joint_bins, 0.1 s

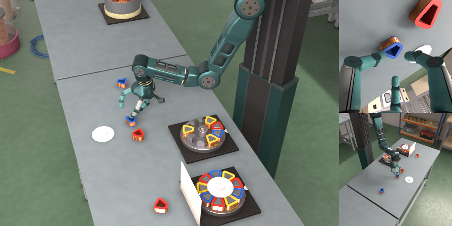R joints 47 14 91 -14 -112 -40, 375 -311 61, 42 -18 -89, 89 -12 44, 56, tips 0 -30 152, 25 15 153, -43 25 154. Torso joints 812. Base. Camera 1229 840 1296, -51 -55 -66, -74 68 0

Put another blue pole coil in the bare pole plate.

128 134 120 121 130 110 95 128 128 128 128 128 128 128 128 128 128 128 128 128
